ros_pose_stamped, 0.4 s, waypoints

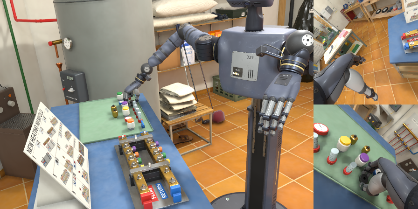R 186 -691 28, 3 -1 -100, 87 -49 3, 22, tips 15 28 124, 23 66 125, 6 65 125, -10 40 63, -21 39 57. L 500 299 307, 0 0 -100, -100 0 0, 96, tips 15 12 123, 21 -106 124, 4 -106 125, -13 -107 122, -28 -104 102. Base. Camera 1231 609 682, -64 -67 -38, -70 71 -8
right_pose: {position: {x: 0.1860, y: -0.6906, z: 0.0279}, orientation: {x: 0.862, y: 0.507, z: 0.010, w: 0.014}}
right_gripper: {position: 0.0222}
right_thumb: {thumb_x: 0.0151, thumb_y: 0.0281, thumb_z: 0.1241}
right_index: {index_x: 0.0234, index_y: 0.0659, index_z: 0.1253}
right_middle: {middle_x: 0.0061, middle_y: 0.0647, middle_z: 0.1254}
right_ring: {ring_x: -0.0100, ring_y: 0.0405, ring_z: 0.0630}
right_little: {little_x: -0.0209, little_y: 0.0395, little_z: 0.0566}
left_pose: {position: {x: 0.5001, y: 0.2993, z: 0.3071}, orientation: {x: -0.707, y: 0.707, z: 0.000, w: 0.000}}
left_gripper: {position: 0.0960}
left_thumb: {thumb_x: 0.0151, thumb_y: 0.0120, thumb_z: 0.1231}
left_index: {index_x: 0.0211, index_y: -0.1057, index_z: 0.1242}
left_middle: {middle_x: 0.0040, middle_y: -0.1062, middle_z: 0.1253}
left_ring: {ring_x: -0.0125, ring_y: -0.1069, ring_z: 0.1215}
left_little: {little_x: -0.0281, little_y: -0.1044, little_z: 0.1022}
base: {forward: 0.0000, left: 0.0000, turn_left: 0.000}

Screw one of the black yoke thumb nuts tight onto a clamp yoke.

right_pose: {position: {x: 0.2102, y: -0.6568, z: 0.0907}, orientation: {x: 0.830, y: 0.557, z: 0.011, w: 0.014}}
right_gripper: {position: 0.0076}
right_thumb: {thumb_x: 0.0161, thumb_y: 0.0391, thumb_z: 0.1211}
right_index: {index_x: 0.0227, index_y: 0.0611, index_z: 0.1243}
right_middle: {middle_x: 0.0061, middle_y: 0.0586, middle_z: 0.1234}
right_ring: {ring_x: -0.0099, ring_y: 0.0409, ring_z: 0.0587}
right_little: {little_x: -0.0207, little_y: 0.0407, little_z: 0.0534}
left_pose: {position: {x: 0.5001, y: 0.2997, z: 0.3070}, orientation: {x: -0.707, y: 0.707, z: 0.000, w: 0.000}}
base: {forward: -0.0001, left: 0.0000, turn_left: 0.000}
